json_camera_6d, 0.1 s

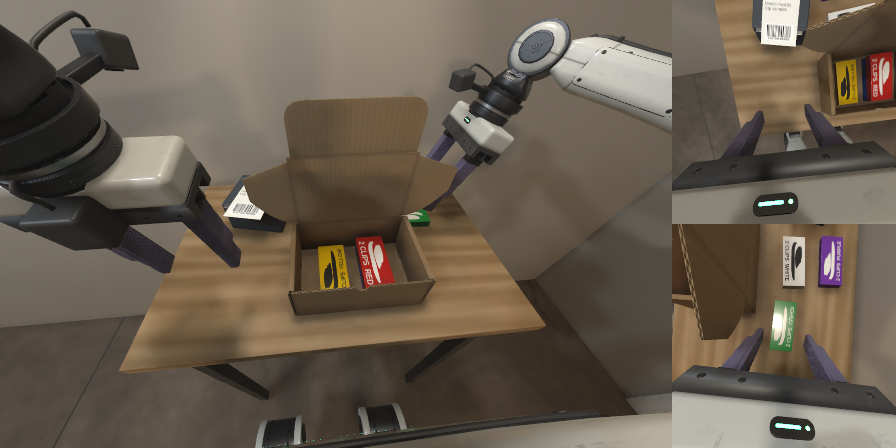R 188 -70 483, -36 65 67, -1 -72 70, 76. L -176 44 287, -2 52 85, 100 -7 6, 76. Base. Head -6 47. Camera 384, 0 -69 -73
{"right": {"position": [0.188, -0.070, 0.483], "rotation": [-0.931, -0.246, -0.269, -0.011, -0.718, 0.696], "gripper": 0.076}, "left": {"position": [-0.176, 0.044, 0.287], "rotation": [-0.095, -0.851, 0.517, 0.995, -0.071, 0.064], "gripper": 0.076}, "base": [0.000, 0.000, 0.000], "head": [-0.103, 0.813]}

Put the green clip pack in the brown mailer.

{"right": {"position": [0.184, -0.066, 0.486], "rotation": [-0.928, -0.236, -0.288, -0.029, -0.727, 0.687], "gripper": 0.076}, "left": {"position": [-0.176, 0.044, 0.288], "rotation": [-0.095, -0.851, 0.517, 0.995, -0.072, 0.064], "gripper": 0.076}, "base": [0.000, 0.000, -0.001], "head": [-0.103, 0.813]}
